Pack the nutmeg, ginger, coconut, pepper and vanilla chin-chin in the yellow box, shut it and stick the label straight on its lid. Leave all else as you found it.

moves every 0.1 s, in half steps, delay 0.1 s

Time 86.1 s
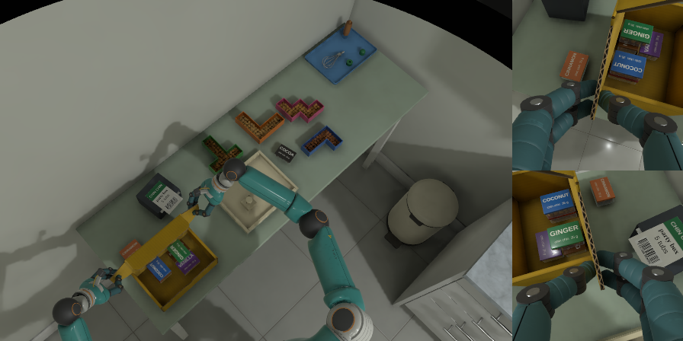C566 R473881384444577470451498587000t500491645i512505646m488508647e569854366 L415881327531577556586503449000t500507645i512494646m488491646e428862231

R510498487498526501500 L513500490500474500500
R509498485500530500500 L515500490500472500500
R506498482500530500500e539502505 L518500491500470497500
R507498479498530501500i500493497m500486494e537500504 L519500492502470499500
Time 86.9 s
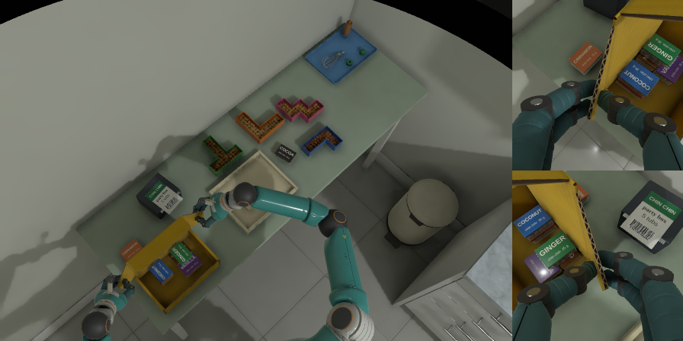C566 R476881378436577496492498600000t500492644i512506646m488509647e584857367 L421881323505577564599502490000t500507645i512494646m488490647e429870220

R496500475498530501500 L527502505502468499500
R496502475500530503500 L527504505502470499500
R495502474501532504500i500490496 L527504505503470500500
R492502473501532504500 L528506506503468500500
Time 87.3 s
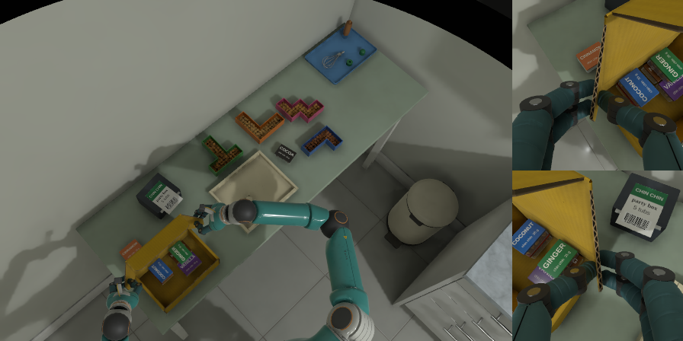C566 R476881374437576512516498599000t500492644i512507646m488507646e585858367 L425881323489576564599502515000t500507645i512493646m488491646e430872220

R492502473501532504500 L527506509504468502500
R492502473502530506500 L526508507505470503500
R493504475503528508500i500488495m500490496e477516493 L526510507507472505500
R493506475505528509500e475518491 L526512507508472504500
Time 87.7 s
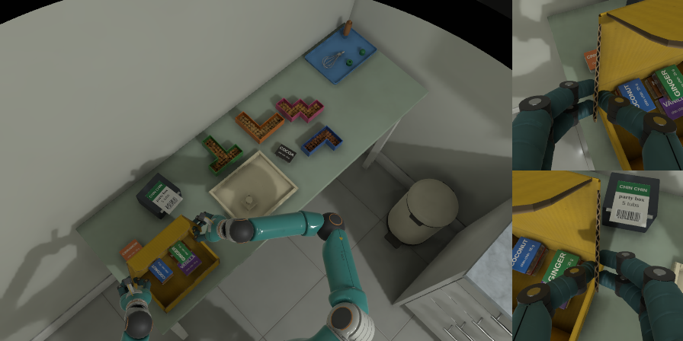C566 R475882369439574528539498592000t500492645i512508647m488506646e581861365 L430881323472573562592503538000t500507645i512492646m488492646e433876224

R494508477506526511500 L523514507509474505500
R496510475509524511500 L524516504512478509500i500514494m500510496
R499512476511520514500 L523520500513482510500
R501516476514514517500 L520522497516486513500
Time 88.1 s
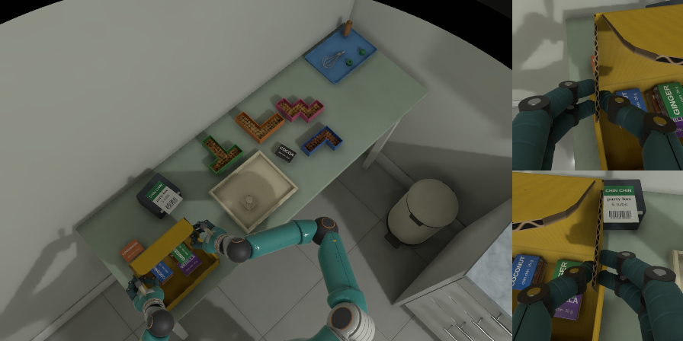C566 R475883365440567544558497582000t500492645i512508647m488506646e577866363 L435883324456566561583503556000t500507645i512491647m488493646e437880228

R505520478516508518500e510550477 L519526495518490516500e516530482
R510524480518504519500e518564468 L518530494519494518500
R511526481520502520500e530572461 L515534490520498520500
R512530483523498520500e538572455 L514536489520502522500m500508497
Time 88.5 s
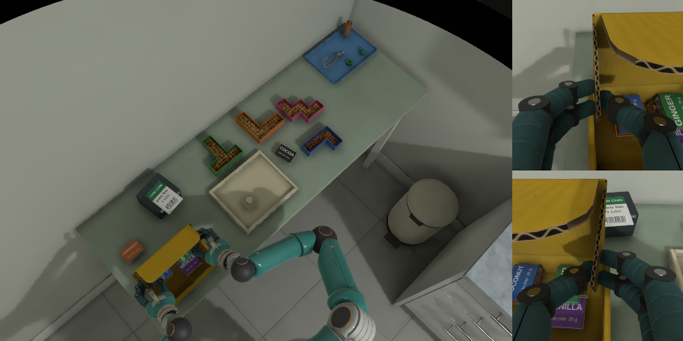C566 R477887361436552556565497576000t500492645i512508647m488506646e579877358 L439886322444552565577503564000t500507645i512491647m488493645e441887224

R512530486525496521500e547568450 L513536487519504524500
R513532487525496519500e550564448 L511538489517506525500e531540445
R513532490526494517500e551558445 L509538488517506525500e543548441
R513534490526494517500i500487494m500492496e551554442 L509540488517508525500e548546442
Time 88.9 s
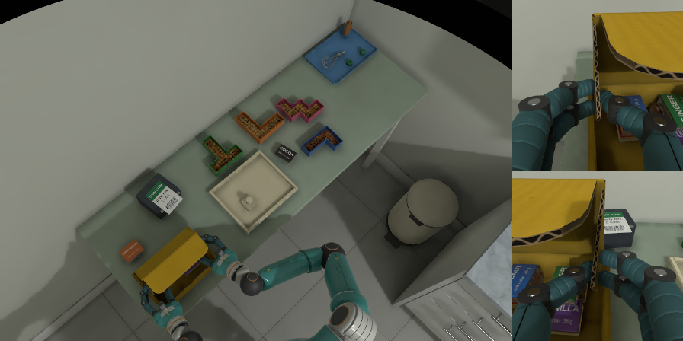C566 R480892358429531563565494576000t500492645i512508647m488506646e589892348 L441891319438530572577506563000t500507645i512491647m488493646e445895213

R511530494524494514500e547546443 L505538491514508524500e548540447
R508526494521494511500e539538443 L504534492510506523500e547534456
R505522496516494508500e528528455 L502528496507504515500e536524469
R503516498511496504500e516520469 L500520497503504510500e525516480
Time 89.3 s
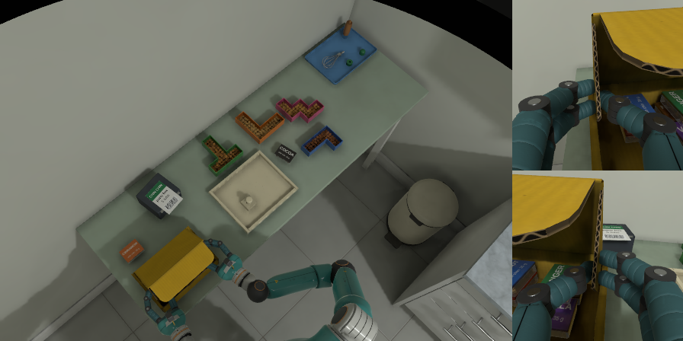C566 R482897356423511563562489577000t500492645i512508646m488506646e599902336 L443897316438510578578512561000t500507645i512491647m488493646e456904202

Re508510484 L499514498e514510489
hold
R498502501502500499500 L498508501
hold
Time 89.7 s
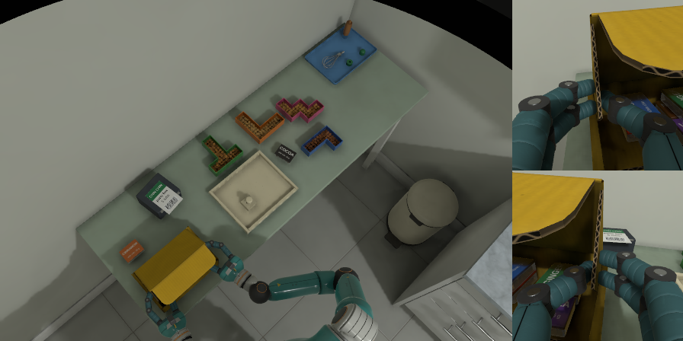C566 R483899356422506562561487578000t500492645i512508646m488506646e602904331 L443898316439506579579513560000t500507645i512491647m488493646e459906199

Rt500511495i500490496m500494498
Rt500504498i500497499m500498499
Rt500499500i500501500m500501500
Rt500498500i500502500m500502500 Li500515493m500506498
Rt500497500i500503500m500503500
Rt500496500i500504500m500504500
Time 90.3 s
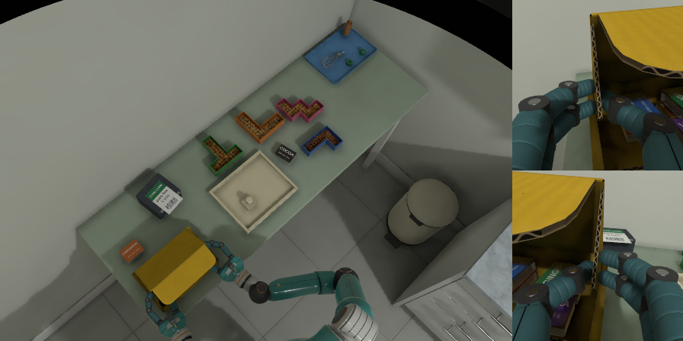C566 R483899356422506562561486578002t500490645i512510647m488507646e602904331 L443898316439506579579513560000t500507645i512491647m488493646e459906199

Rt500491500i500509500m500510500
Ri500507500
hold
Rm500504501
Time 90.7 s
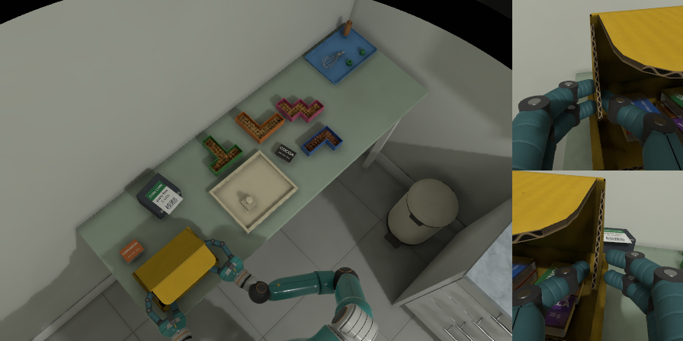C566 R482899356422506562561486578017t500482645i512517646m488515646e602904331 L443898316439506579579513560000t500507645i512491647m488493646e459906199

hold
R502500499
R505500496e506510482
R517502489500500497500e519514472
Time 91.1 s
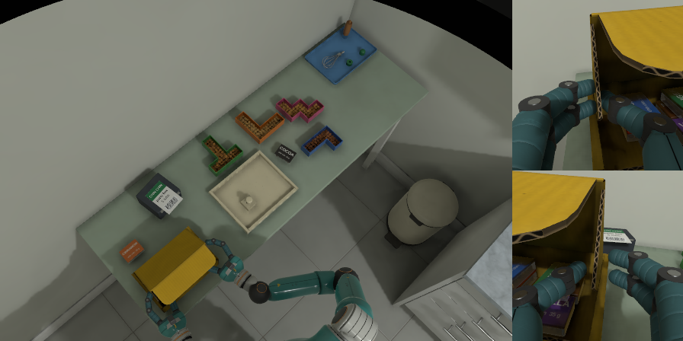C566 R483899356422506562561486578021t500480645i512519647m488519647e602904331 L443898316439506579579513560000t500507645i512491647m488493646e459906199

R529500482501496494500e532504482
R542502479500492490500e548484506
R549502482499488483500e558464528
R547500491499484476500e554446549
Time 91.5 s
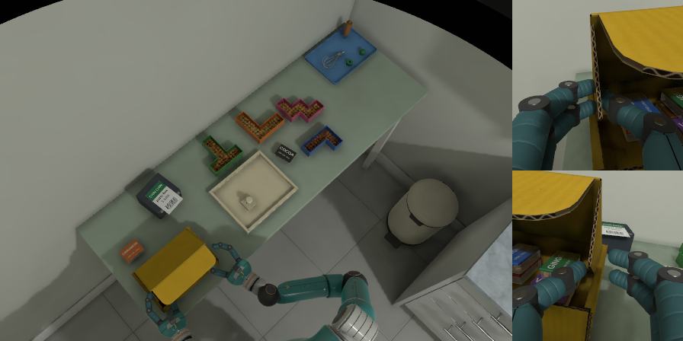C566 R490900352420511559557482580021t500480645i512519647m488519647e609904329 L443899316439506579579513560000t500507645i512491647m488493646e459906199

R540494502499482473500t500496500i500504500m500504500e545428567
R525478516499482470500t500487500i500513500m500513500
R510464525499480470500t500486500i500514500m500514500
R500454533499480470500
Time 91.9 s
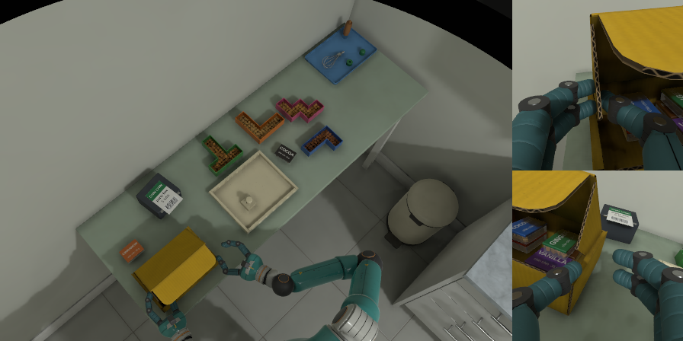C566 R498897353417529548540472587036t500473645i512526647m488526647e618889343 L443899316439506579579513560000t500507645i512491647m488493646e459906199

R498450537498480468500
R497450538496480470500
R497452538496482470500
R497450538498482468500
